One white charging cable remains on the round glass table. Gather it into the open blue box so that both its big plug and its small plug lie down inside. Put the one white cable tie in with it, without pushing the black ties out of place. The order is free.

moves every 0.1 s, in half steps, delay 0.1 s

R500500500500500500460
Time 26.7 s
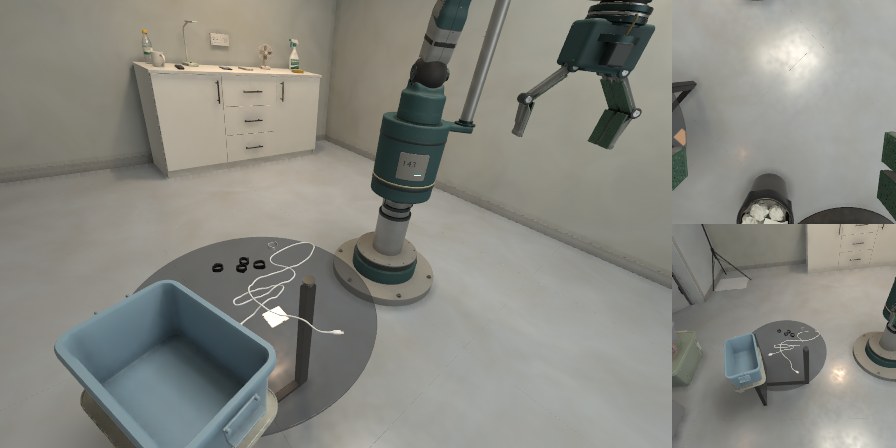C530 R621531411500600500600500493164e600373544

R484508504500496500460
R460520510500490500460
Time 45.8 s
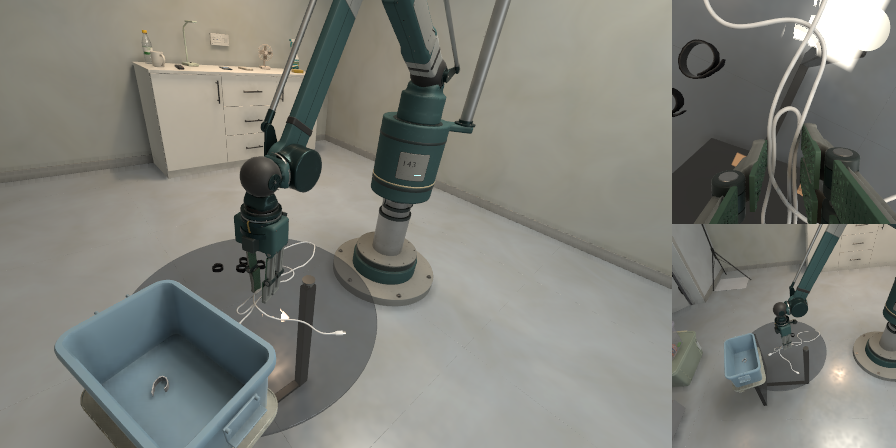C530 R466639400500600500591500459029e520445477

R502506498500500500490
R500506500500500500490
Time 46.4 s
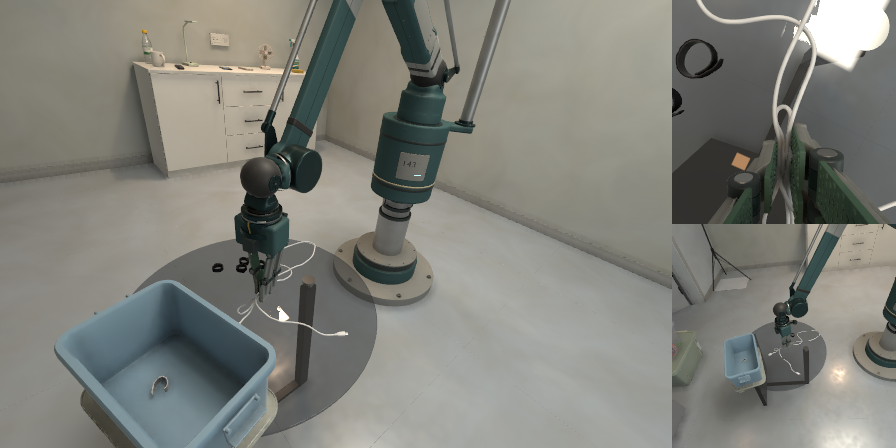C530 R467639400500600500591500459011e520445477

R500504500500500500494
R500504500500500500495
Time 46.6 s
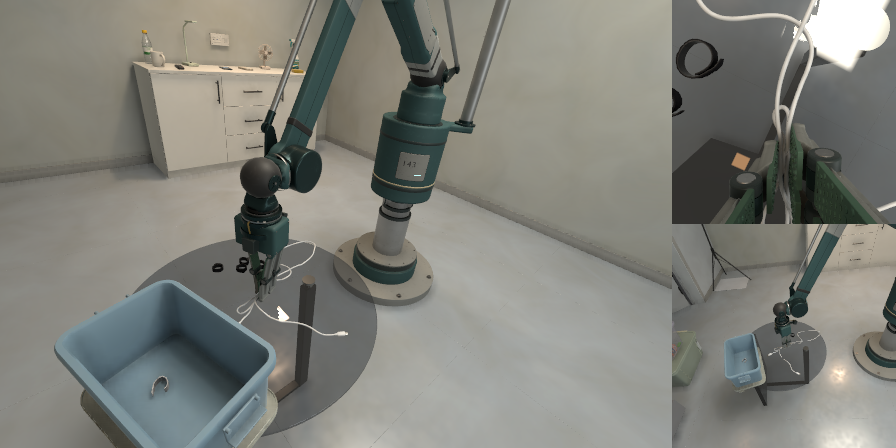C530 R467639400500600500591500459010e520445477

R500504500500500500495
R500504500500500500495
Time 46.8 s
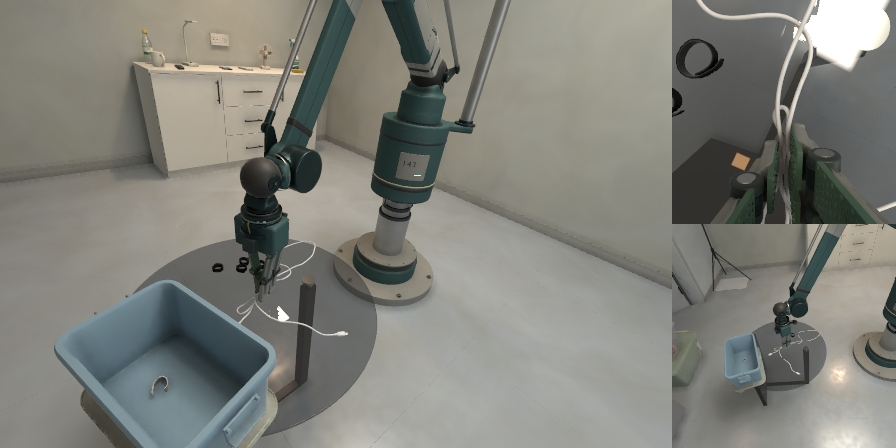C530 R467639400500600500591500459009e520445477

hold
R500502500
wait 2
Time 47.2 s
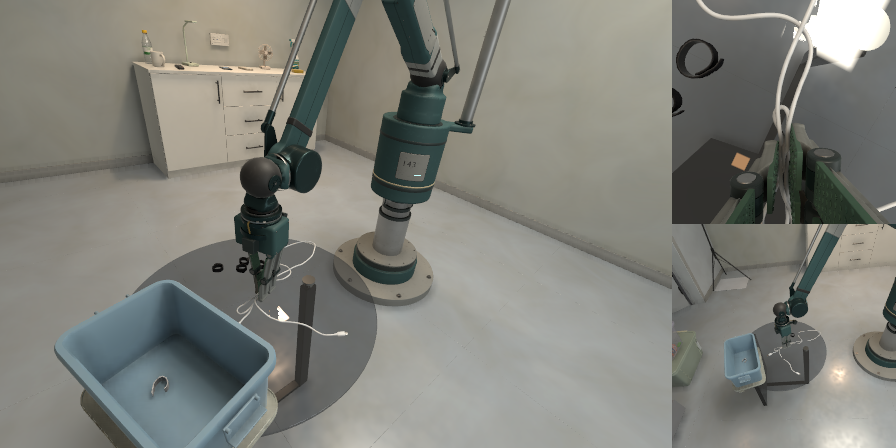C530 R467639400500600500591500459009e520445477

hold
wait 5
R502478500
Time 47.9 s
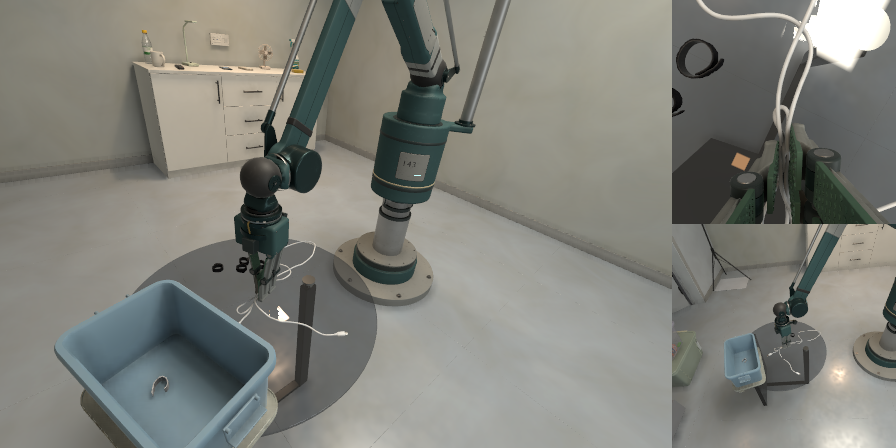C530 R467639400500600500591500459009e520445477

R504454502
R510438504
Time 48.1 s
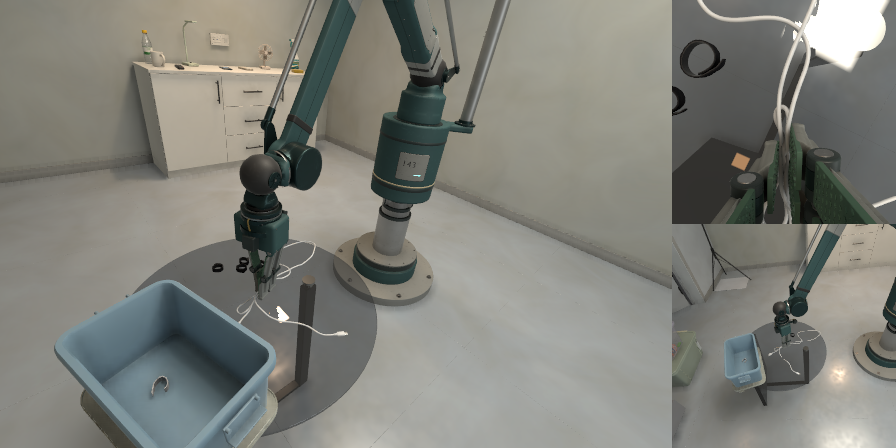C530 R467634400500600500591500459009e521441478

R518434504
R528424508
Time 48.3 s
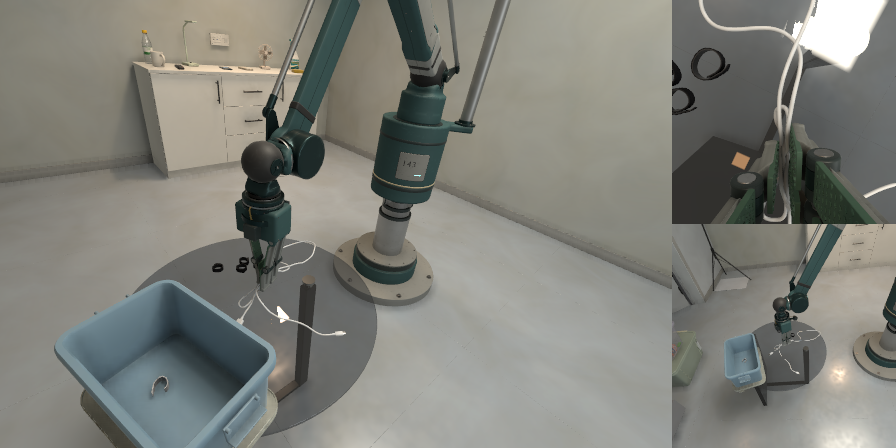C530 R469626401500600500591500459009e524435481

R532418510
R536414510
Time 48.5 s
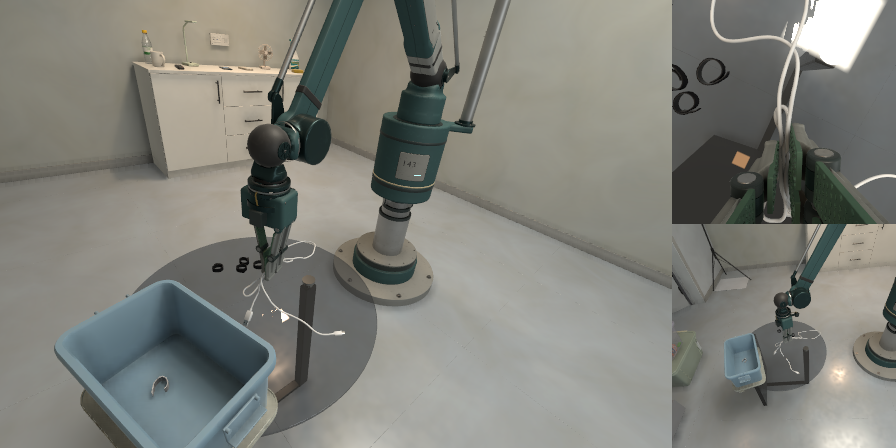C530 R473617402500600500591500459009e528427485

R538414510
R534412510
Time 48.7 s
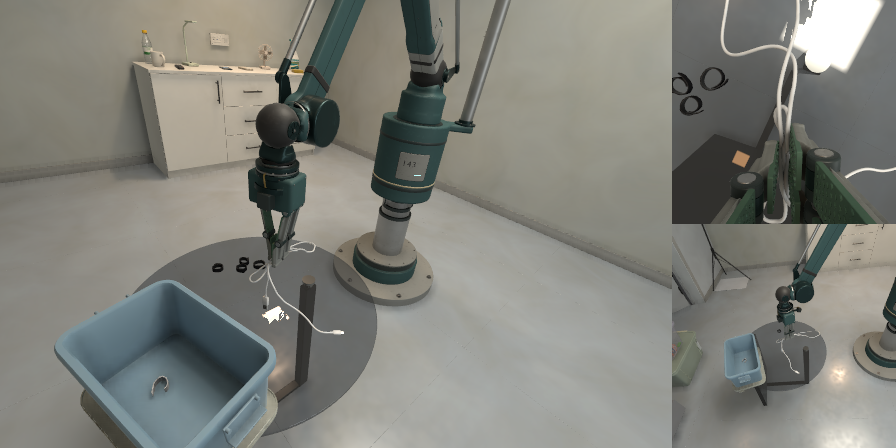C530 R477607403500600500591500459009e533419489

R528408508
R520404506
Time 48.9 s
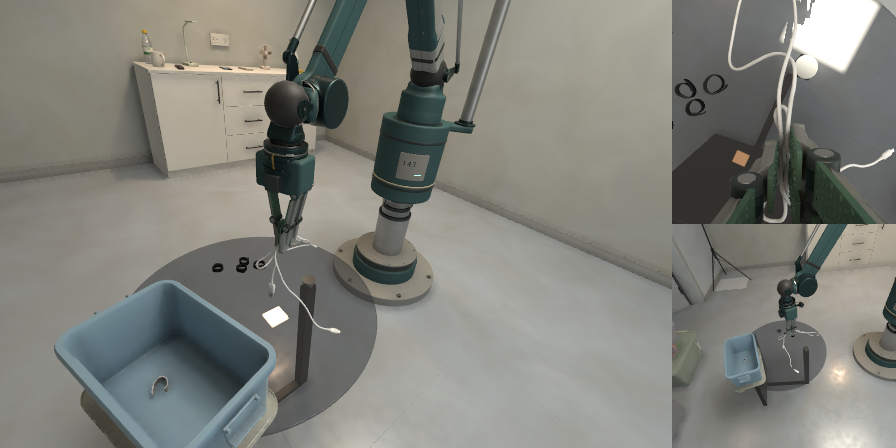C530 R480597403500600500591500459009e538412494

R512398504
R506396502
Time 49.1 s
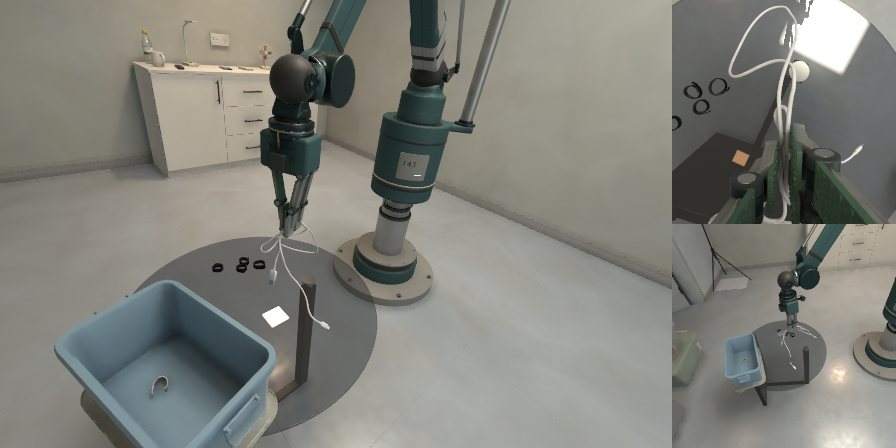C530 R482585404500600500591500459009e542405500

R502396500
R498396500
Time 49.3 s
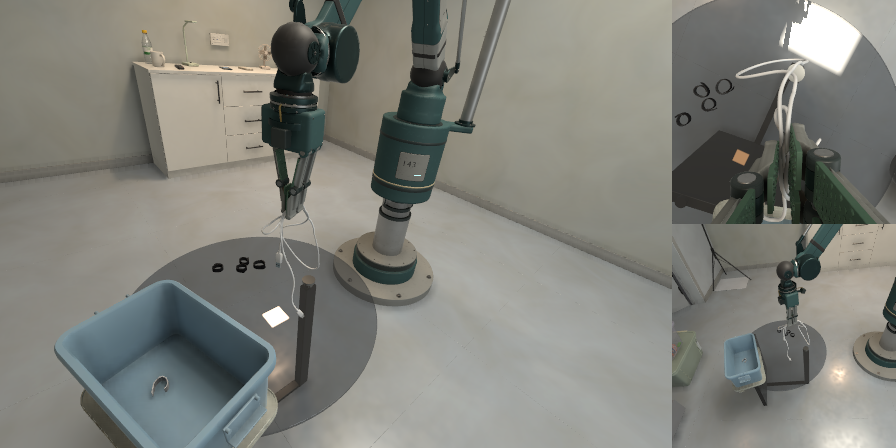C530 R482574404500600501591500459009e545399505

R498396500
R498398500
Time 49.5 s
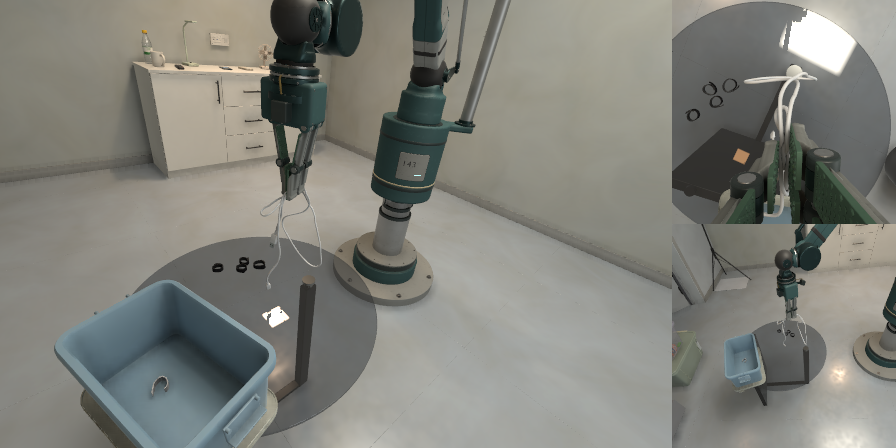C530 R482562404500600501591500459009e549395511

R500404500
R500424500
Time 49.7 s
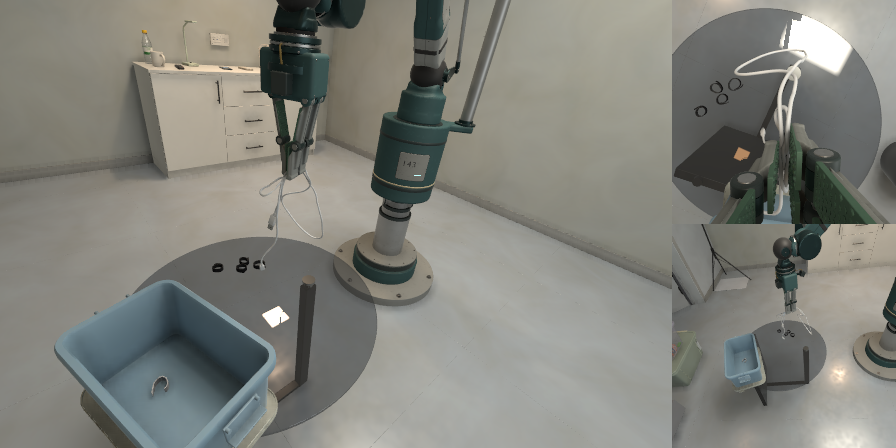C530 R482551404500600500591500459009e552390516

R498448500
R498474500
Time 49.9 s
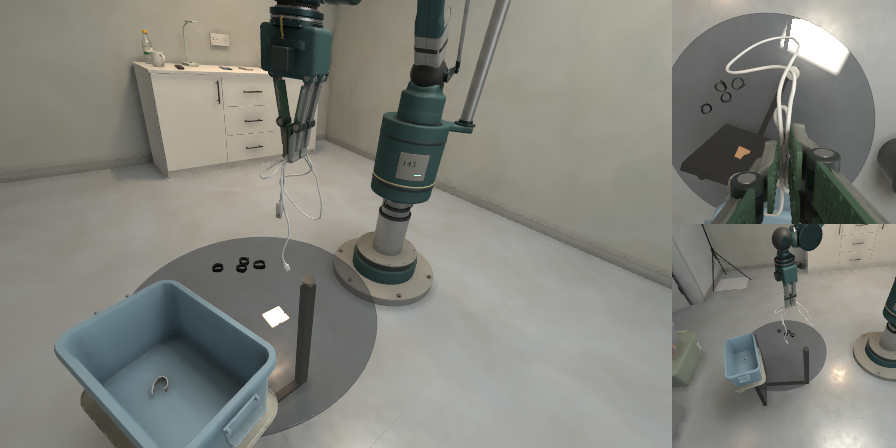C530 R482545404500600500591500459009e554388519

R498492500
hold
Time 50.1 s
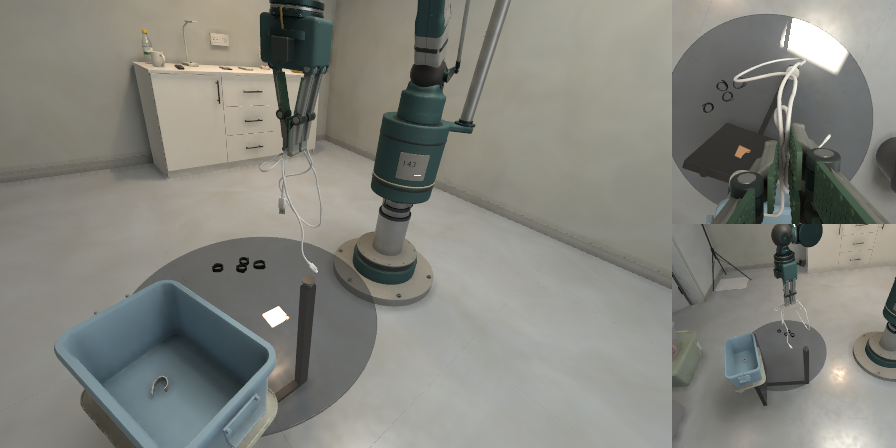C530 R482544404500600500591500459009e554388520

R500500500
hold
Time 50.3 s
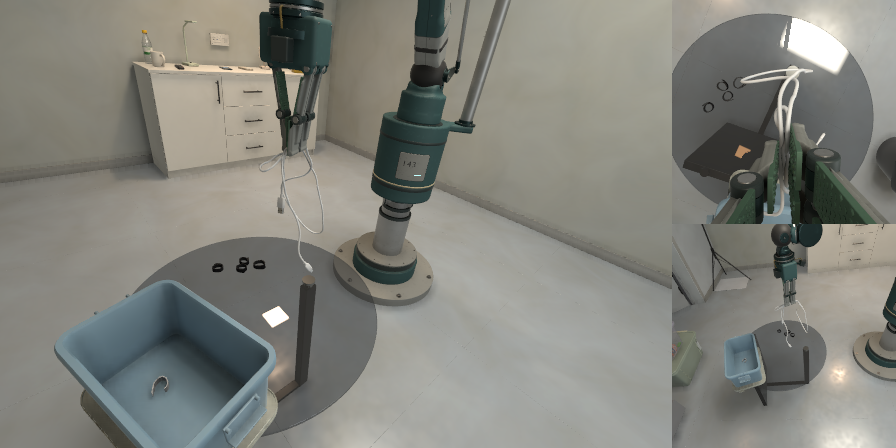C530 R482544404500600500591500459009e554388519

hold
hold
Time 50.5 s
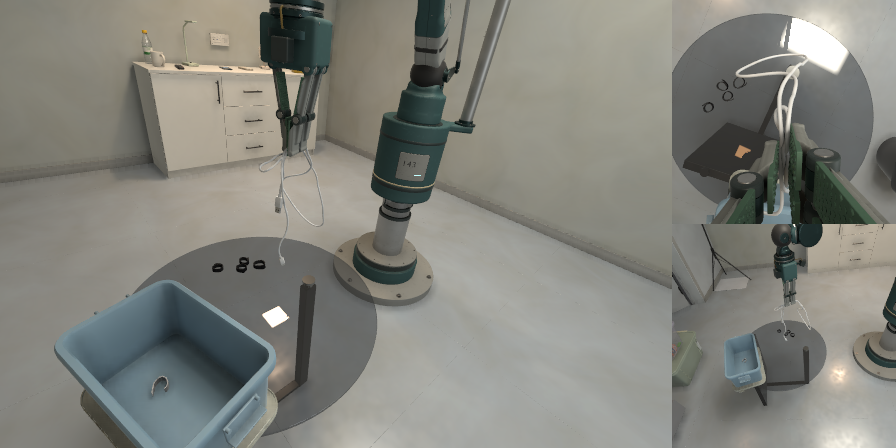C530 R482544404500600500591500459009e554388519

hold
hold
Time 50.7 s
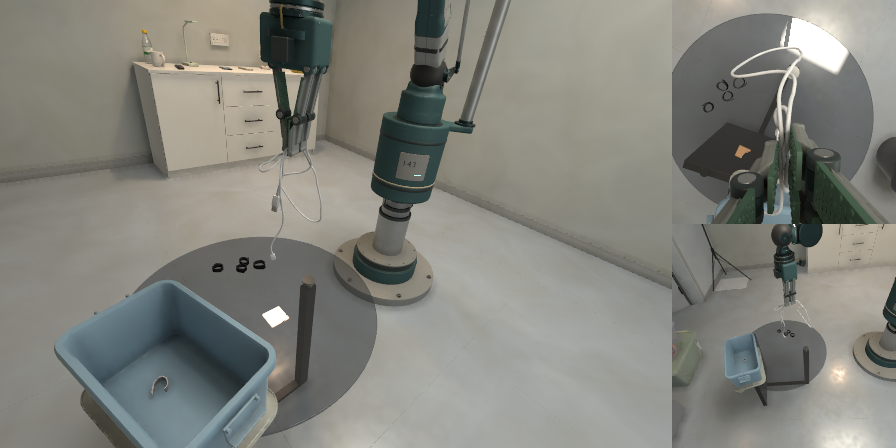C530 R482544404500600500591500459009e554388519

hold
hold
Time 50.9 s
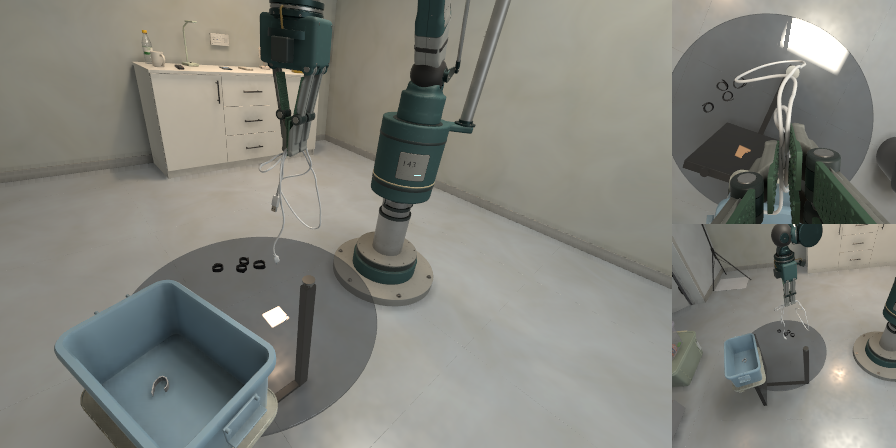C530 R482544404500600500591500459009e554388519

hold
hold
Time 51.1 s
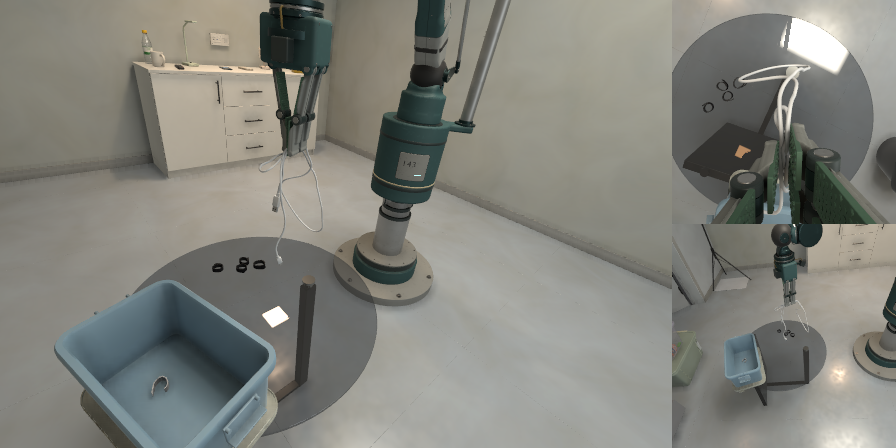C530 R482544404500600500591500459009e554388519

hold
hold
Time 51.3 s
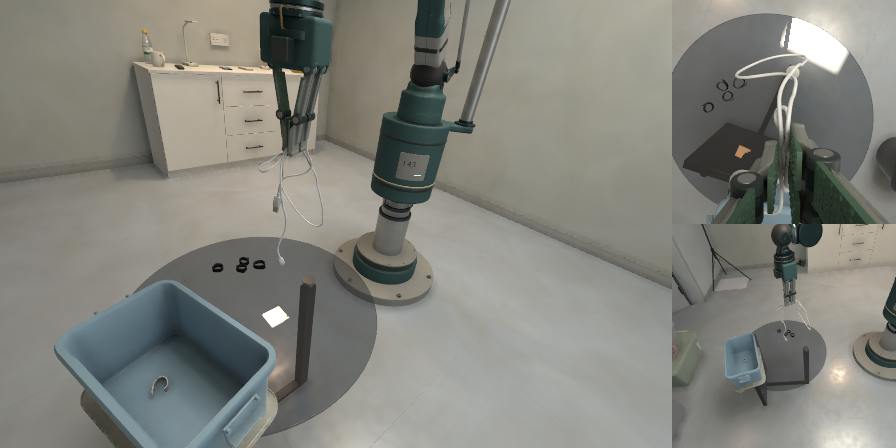C530 R482544404500600500591500459009e554388519

hold
hold
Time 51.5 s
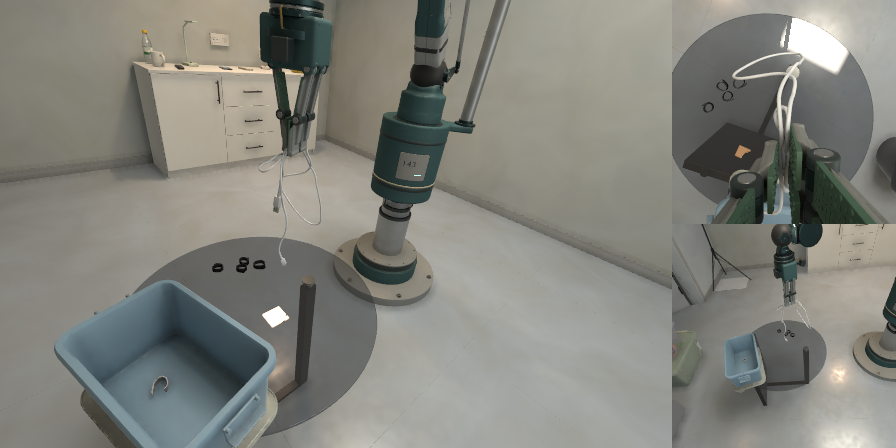C530 R482544404500600500591500459009e554388519

hold
hold
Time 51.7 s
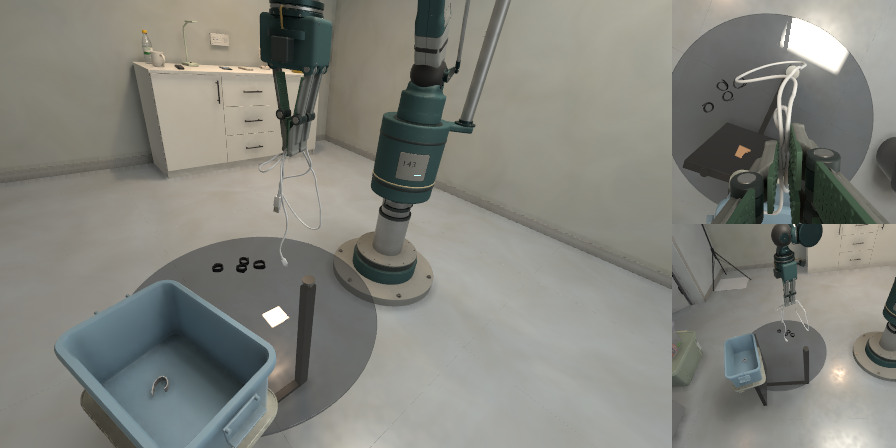C530 R482544404500600500591500459009e554388519

hold
hold
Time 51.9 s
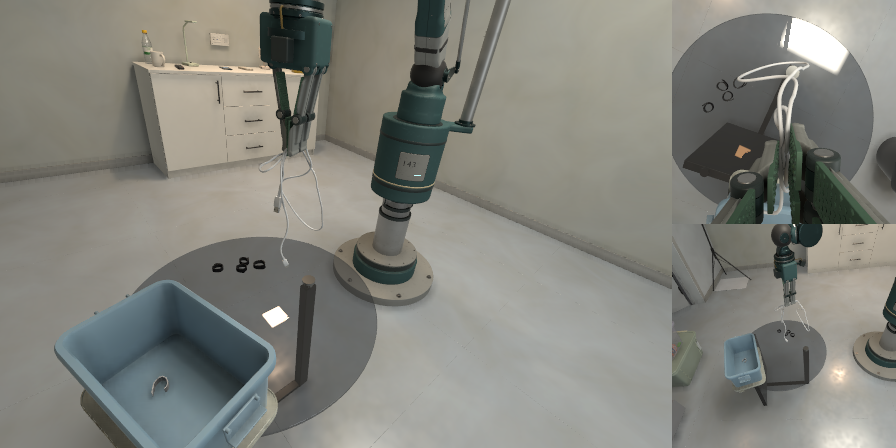C530 R482544404500600500591500459009e554388519

hold
hold
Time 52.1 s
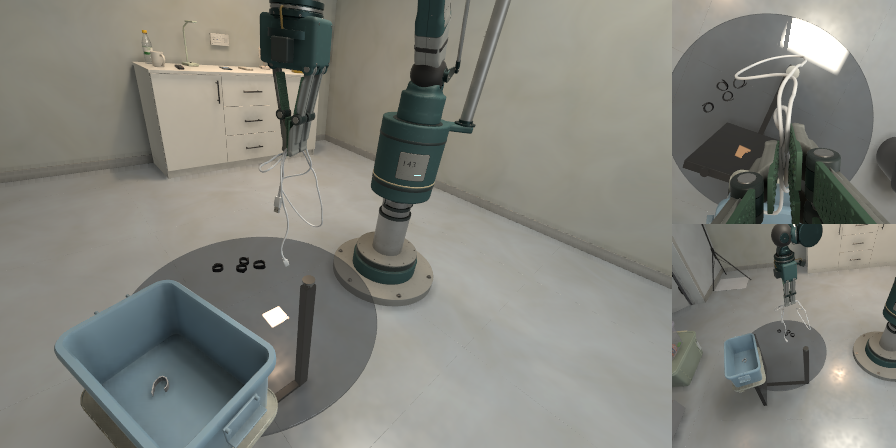C530 R482544404500600500591500459009e554388519

hold
hold
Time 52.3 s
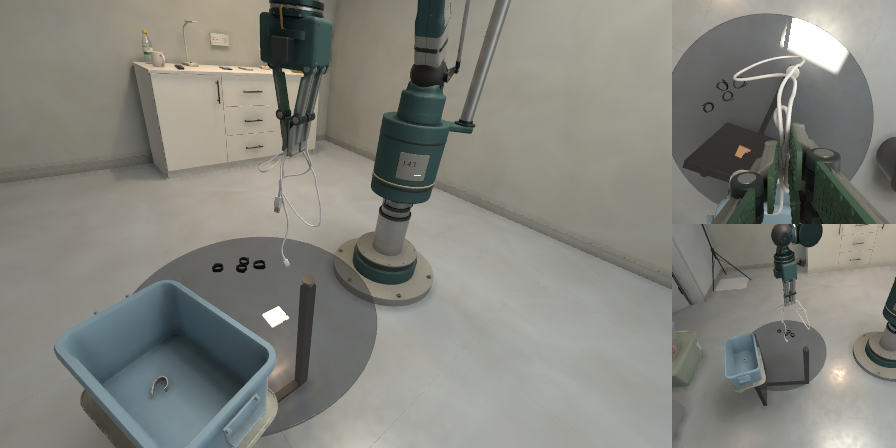C530 R482544404500600500591500459009e554388519

hold
hold
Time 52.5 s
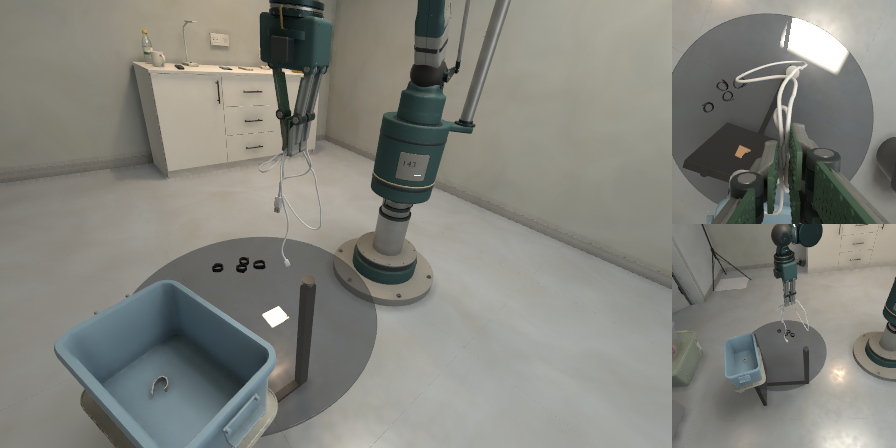C530 R482544404500600500591500459009e554388519

hold
hold
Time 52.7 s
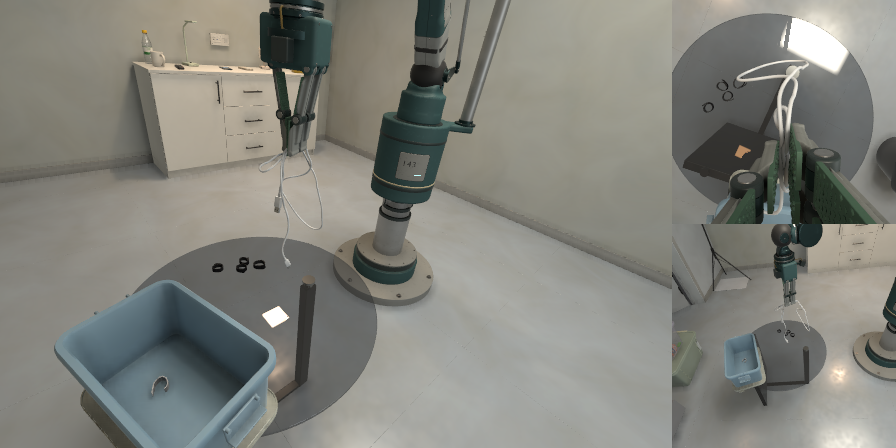C530 R482544404500600500591500459009e554388519

hold
hold
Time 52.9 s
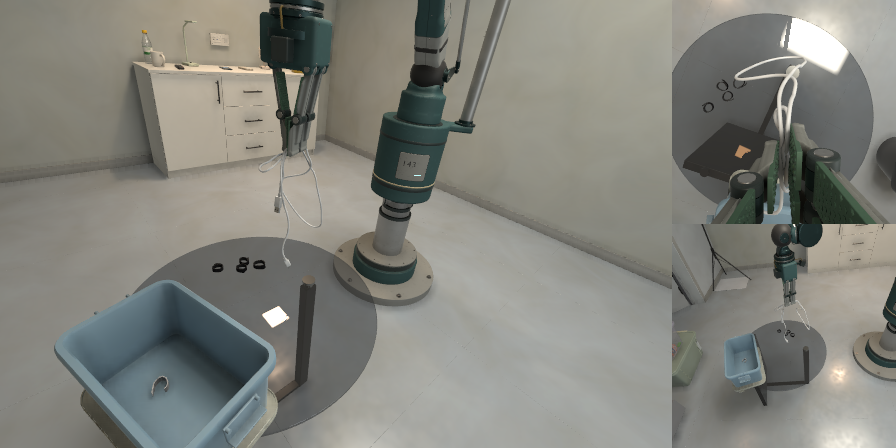C530 R482544404500600500591500459009e554388519

hold
hold
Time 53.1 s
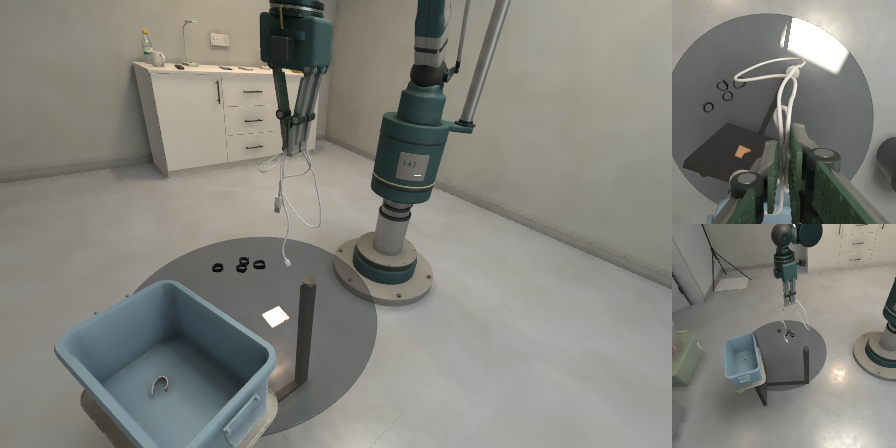C530 R482544404500600500591500459009e554388519

hold
hold
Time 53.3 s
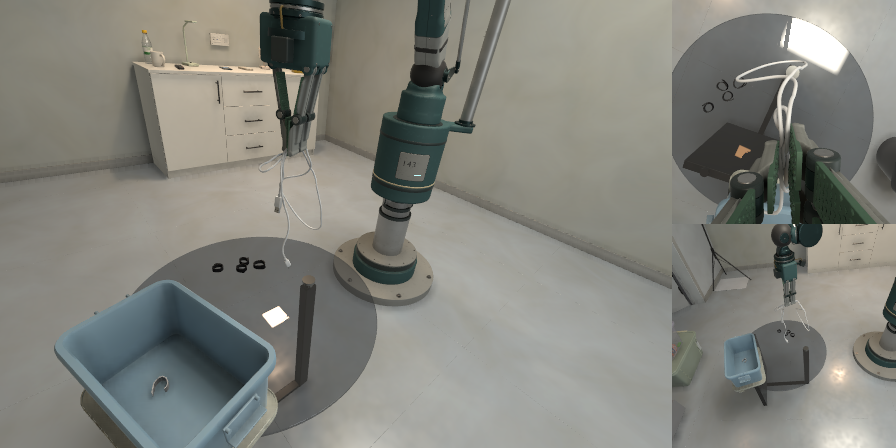C530 R482544404500600500591500459009e554388519

hold
hold
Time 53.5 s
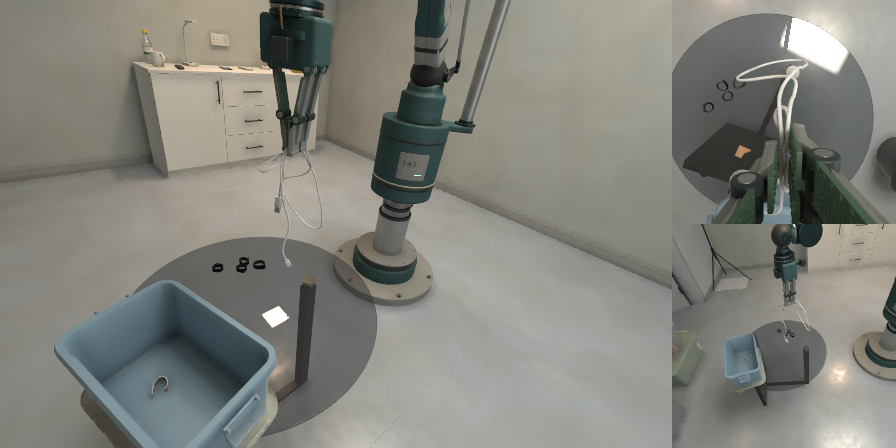C530 R482544404500600500591500459009e554388519

hold
hold
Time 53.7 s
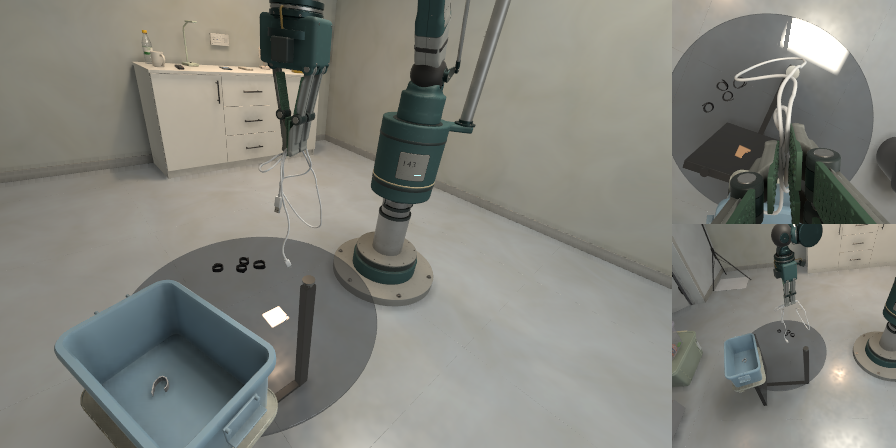C530 R482544404500600500591500459009e554388519

hold
hold
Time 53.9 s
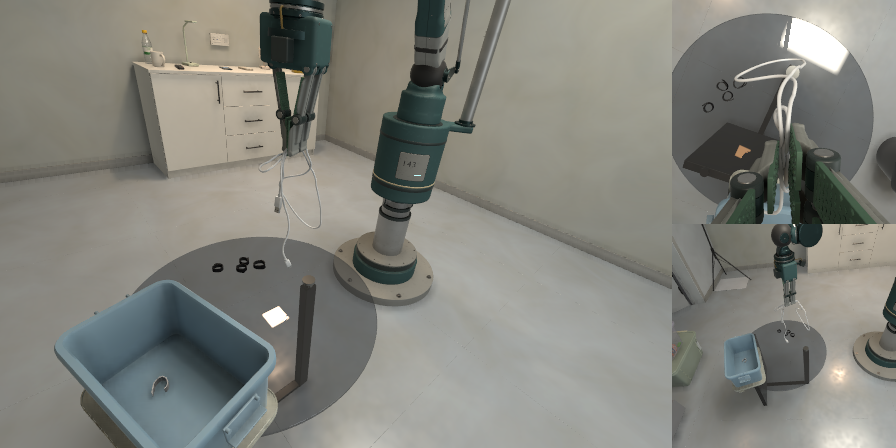C530 R482544404500600500591500459009e554388519

hold
hold
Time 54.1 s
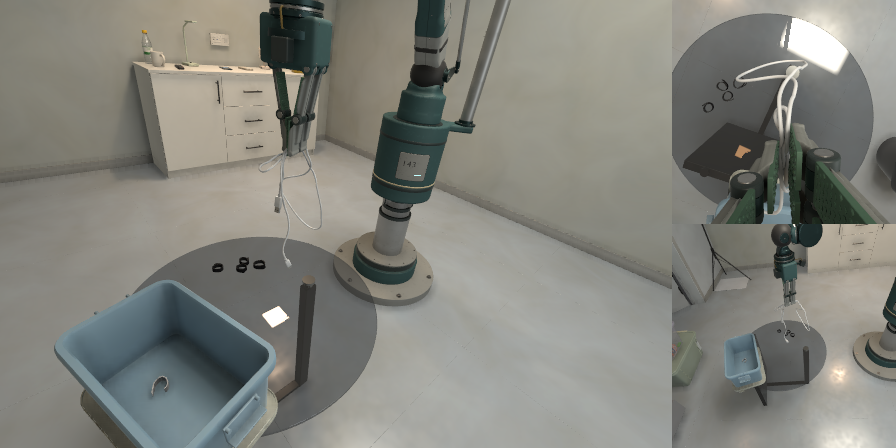C530 R482544404500600500591500459009e554388519

R498486496500498500500
R496470490500496500500
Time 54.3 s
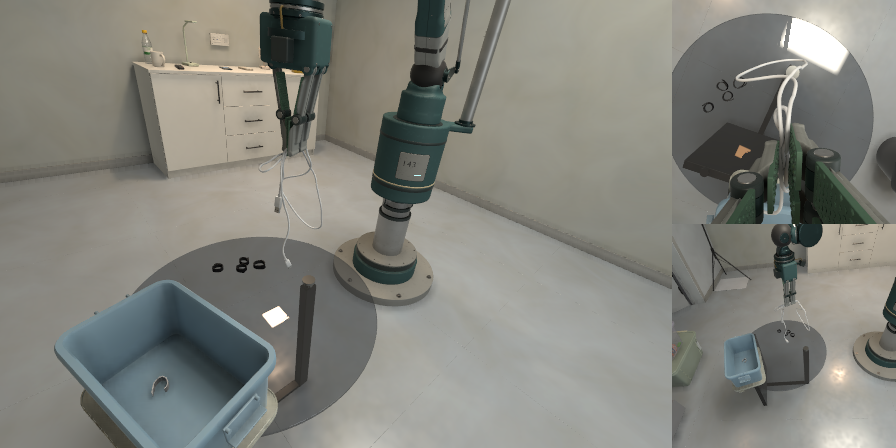C530 R482542404500600500592500460009e554388520

R494448482500494500500
R490434474498490502500
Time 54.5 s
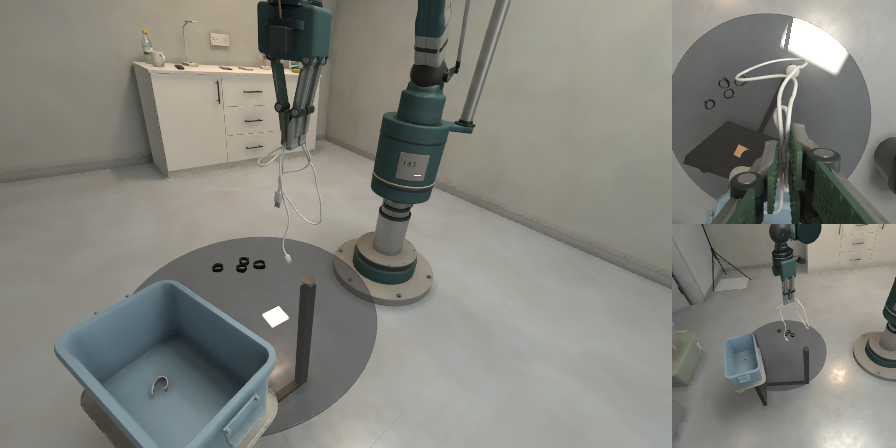C530 R481537402500600500592500462009e555387521

R486434464498486502500
R481444456498482502500
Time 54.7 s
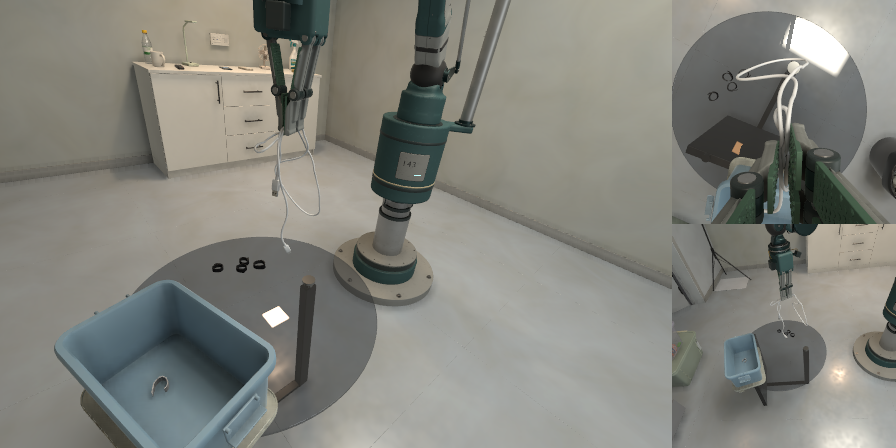C530 R479529398500600500594500467009e555387521

R477456446498478502500
R475468436496476502500
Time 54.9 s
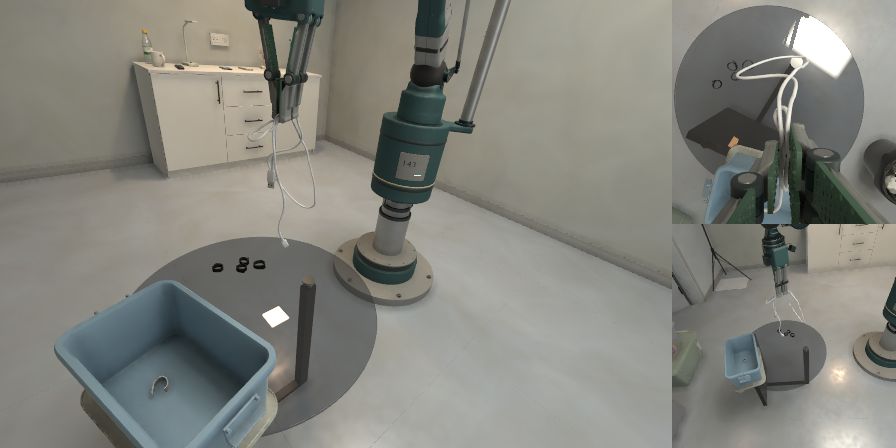C530 R477524392500600500597500474009e554388519

R471484426496472502500
R469494418496468502500
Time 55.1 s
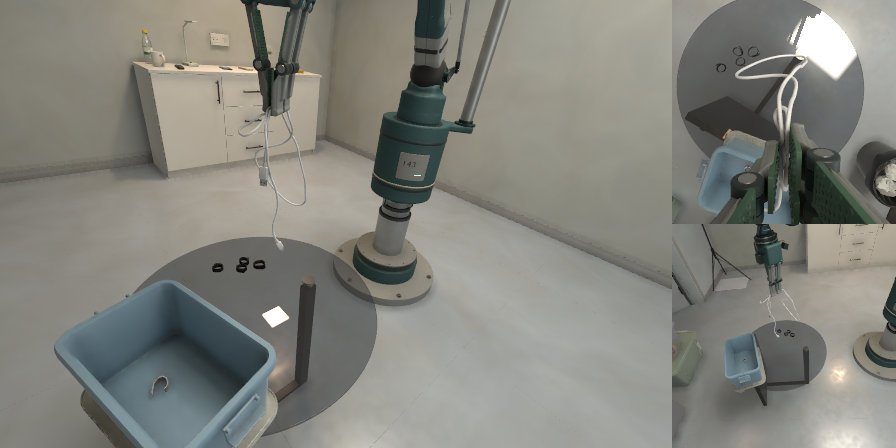C530 R474521384500600500599500485008e552392514

R467500410496466502500
R465502406496464502500
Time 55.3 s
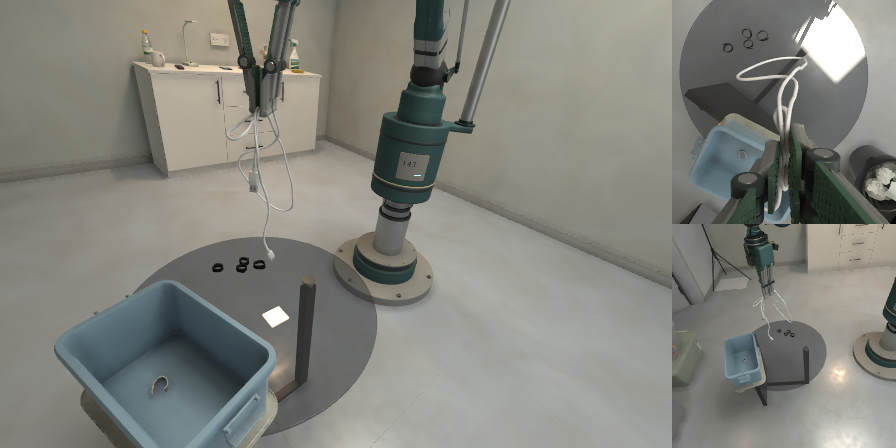C530 R470521375500600500600500498008e548398507

R463502404496462504500
R461502406494462504500
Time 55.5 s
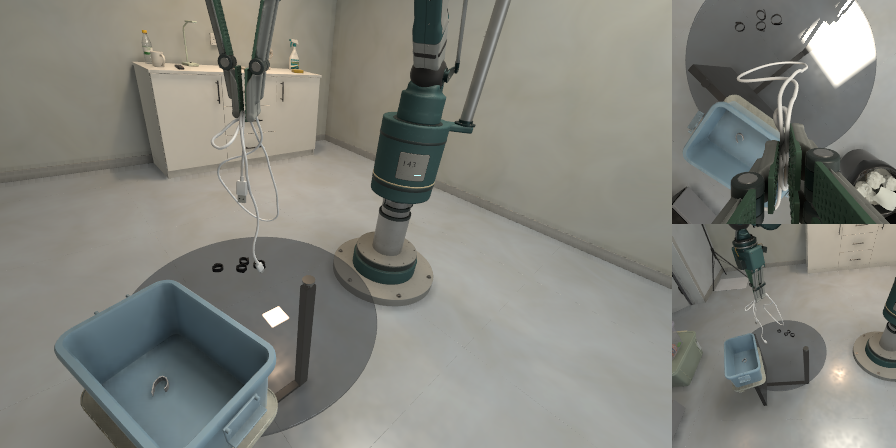C530 R466521364500600500599500512008e544405499

R461502406494464504500
R463504406494464504500
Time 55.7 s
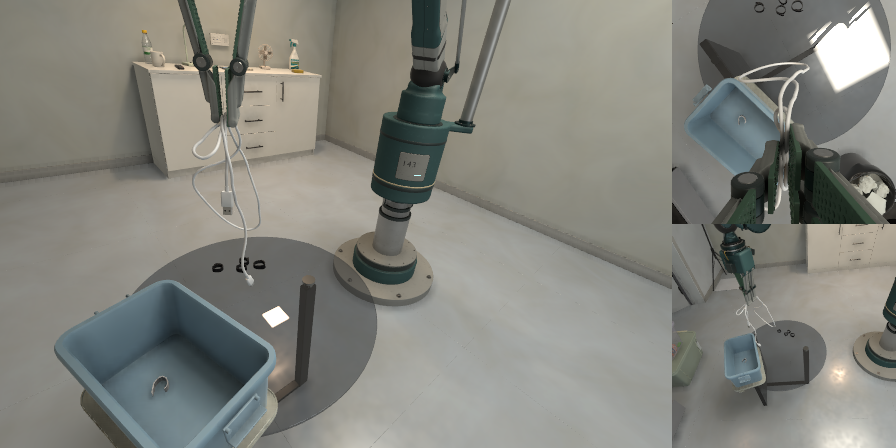C530 R461521354500600500597500526008e541413491

R465504408494464504500
R465502416494468504500
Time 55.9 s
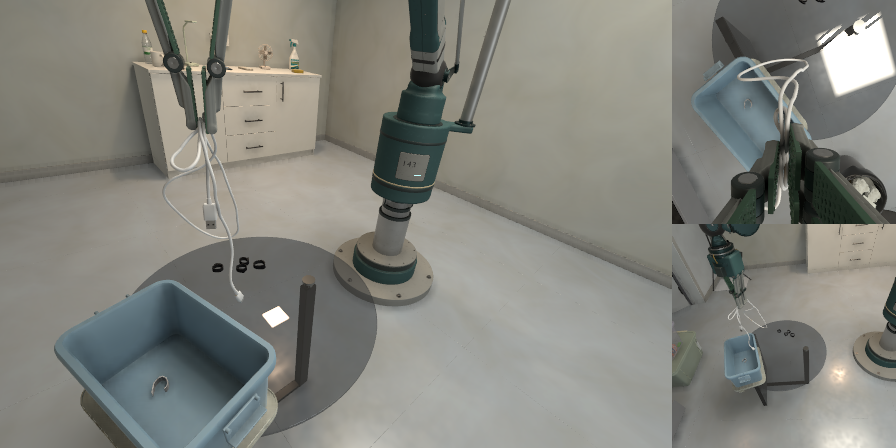C530 R457521344499600499592501539008e537423483

R471502424494472504500
R475504432494474504500
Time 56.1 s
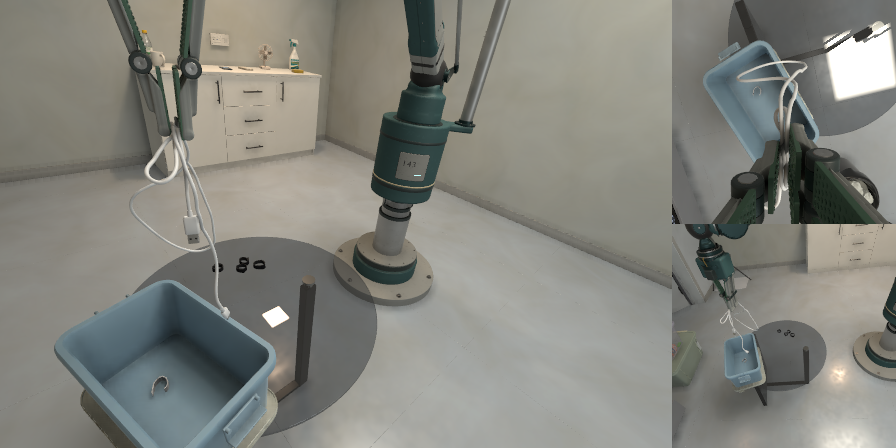C530 R454521336499600499588501548008e534432477

R477504442494476504500
R481504450494480504500
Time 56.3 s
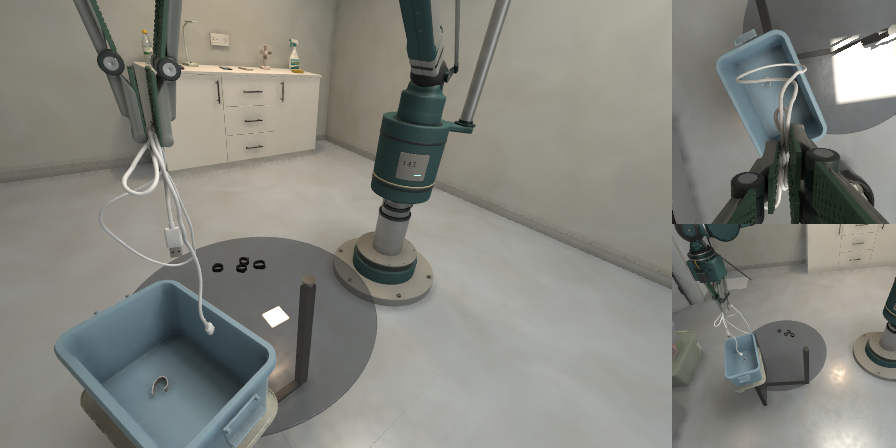C530 R451521329499600498583502556008e531441472

R486508460494484502500
R490516470496488502500
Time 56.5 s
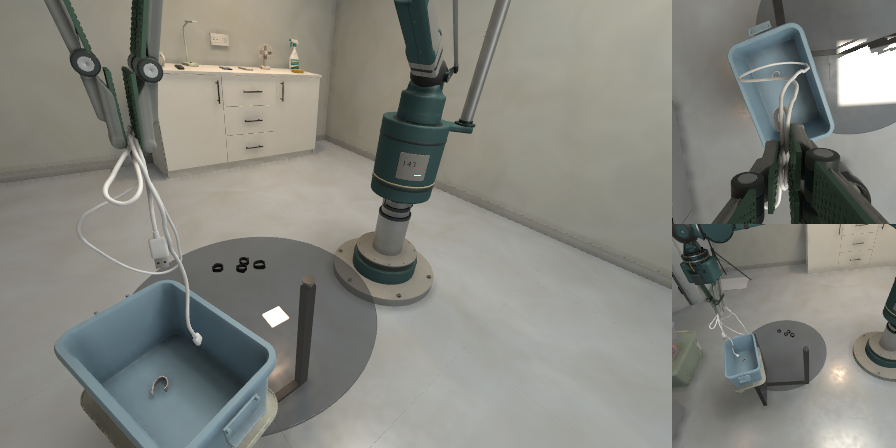C530 R449521325498600497579503561008e530448468

R492530480498492502500
R496544486
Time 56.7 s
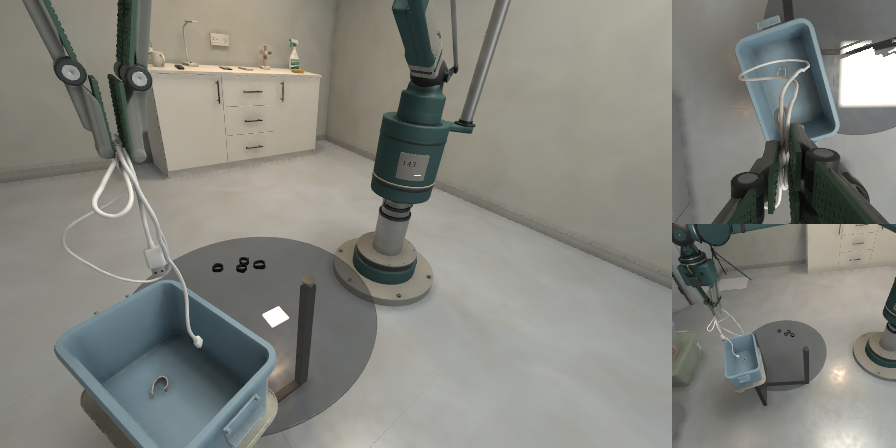C530 R449524322498600496577504563008e529452467

R498562492500498500500
R502574498
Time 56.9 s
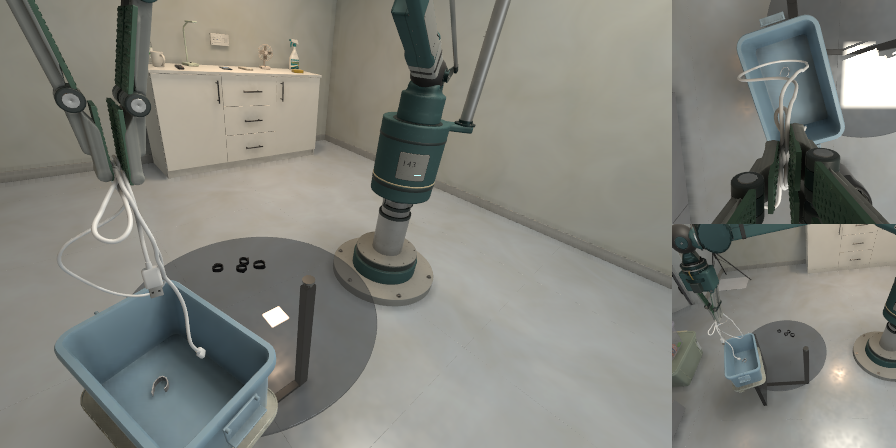C530 R448531322498600496577504564008e529454466

R502584498
R502586498
